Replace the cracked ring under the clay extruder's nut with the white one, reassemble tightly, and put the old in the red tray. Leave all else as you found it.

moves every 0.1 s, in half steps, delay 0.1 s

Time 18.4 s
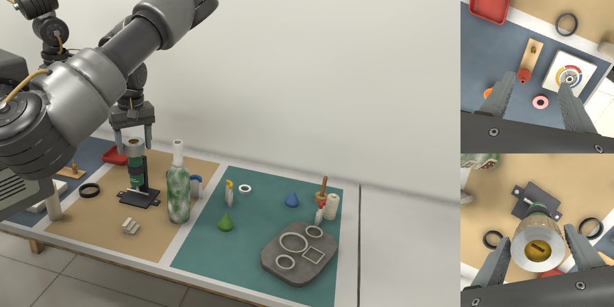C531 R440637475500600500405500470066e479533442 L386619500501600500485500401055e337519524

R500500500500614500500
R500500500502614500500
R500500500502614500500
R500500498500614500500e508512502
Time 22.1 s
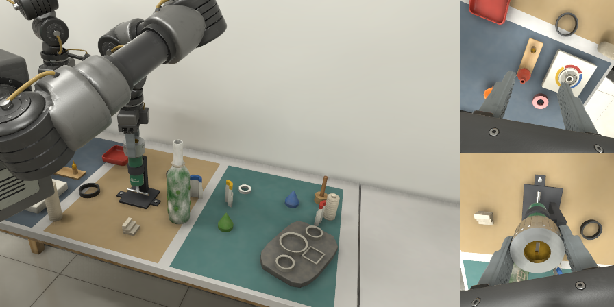C531 R439637475500600500476500597055e483539442 L386619499500600500485500401055e337519524

R504500501500384500500e490480498
R502500500500384500500
R502500500500384498500
R502500502500386498500
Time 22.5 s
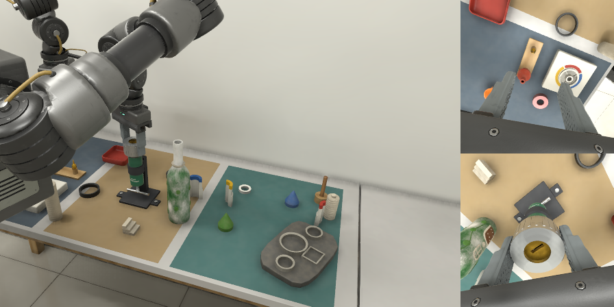C531 R439637475500600500418500558055e481536442 L386619499501600500485500401055e337519524

R502500502500386500500e488482499
R502500502500384498500
R502500502500384498500
R502500502500386498500
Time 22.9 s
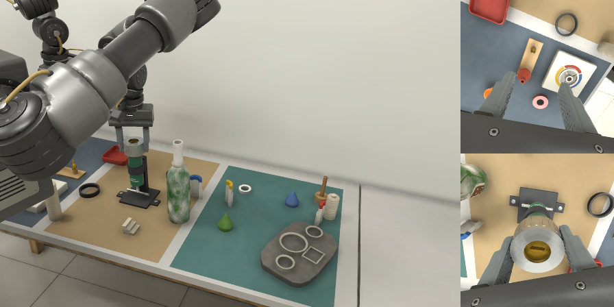C531 R439637475500600500404500471055e479532442 L386619499500600500485500401055e337519524

R502500502500386498500e481480502
R502500502500386498500
R502500502500386498500
R500500502500386498500
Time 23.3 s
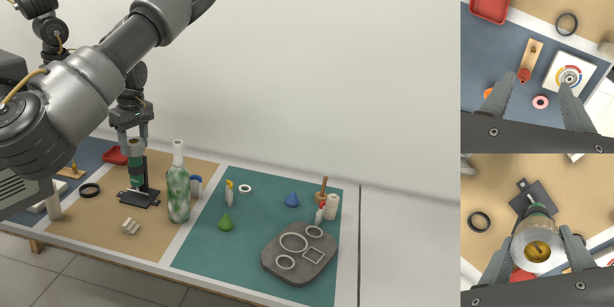C531 R440637475500600500445500417055e477530442 L386619499501600500485500401055e337519524

R500500502500384498500
R500500502500384498500e482480500
R500500502500386500500
R500500500500384500500
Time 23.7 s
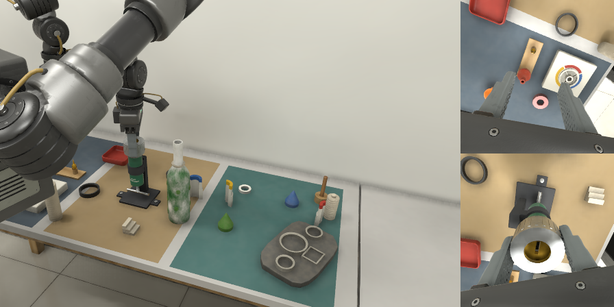C531 R440637475500600500531500405055e474526442 L386619499500600500485500401055e337519524

R500500500500384500500e484482500
R500500500500410500500
R500500500500452500500
hold
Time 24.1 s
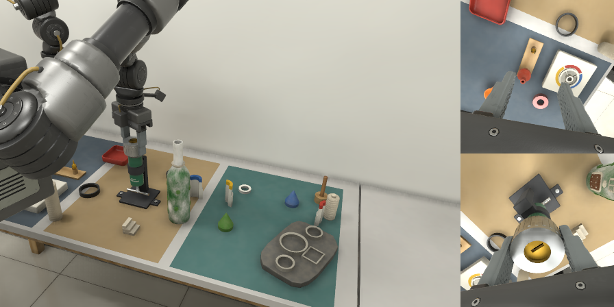C531 R440637475500600500580500440055e471523442 L386619500501600500485500401055e337519524

hold
hold
R500500500500500500511
hold
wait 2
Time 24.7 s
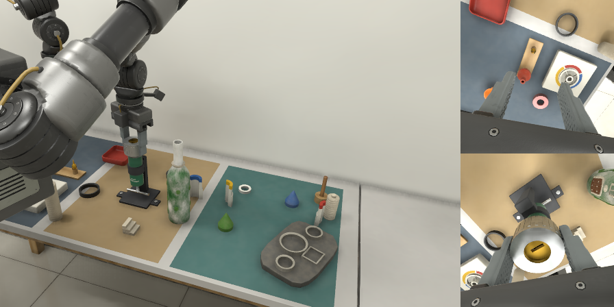C531 R440637475500600500581500441065e471523442 L386619500500600500485500401055e337519524

R500500500500508500500
R500500500500544500500
R500500500500586500500
R500500500500610500500
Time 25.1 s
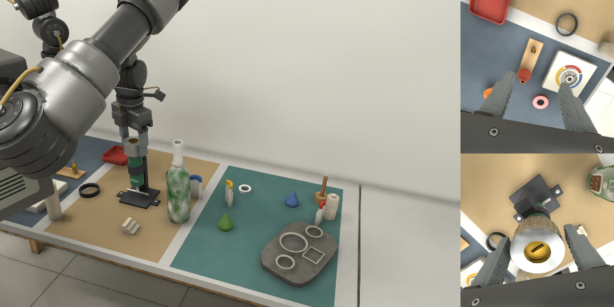C531 R440637475500600500574500432066e472524442 L386619500501600500485500401055e337519524

R500500498500616500500e513512499
R500500498502616500500
R500498500502616500500
R500498500500614500500
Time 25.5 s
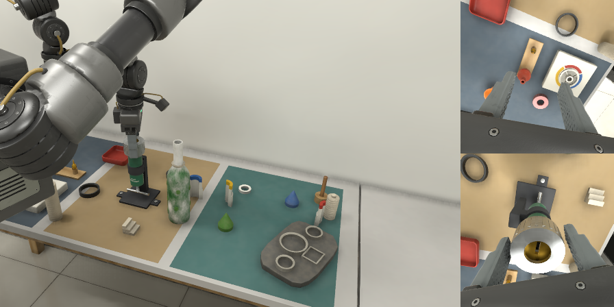C531 R440637475500600501494501400066e476528441 L386619500500600500485500401055e337519524

R500500500500614500500e508512502
R500502500500614500500
R500500500500614500500
R498500500500614500500
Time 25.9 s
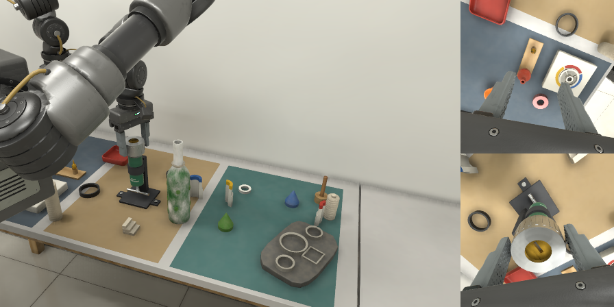C531 R440637475500600500424500435066e478531442 L386619500500600500485500401055e337519524

R500500498500614500500e510512500
R500500500502616500500
R500500500502616500500
R500500500500616500500
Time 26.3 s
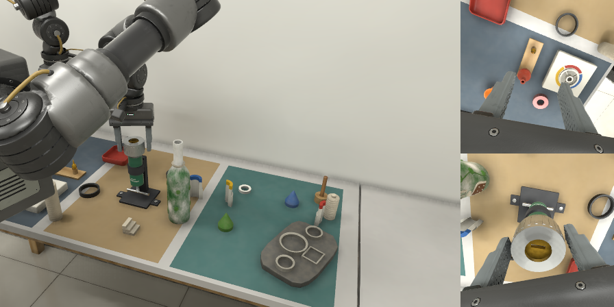C531 R440637475500600500400500499066e480533442 L386619500501600500485500401055e337519524

R500500500500614500500e506512501
R500500500500614500500
R498500498500614500500
R500500498500614500500
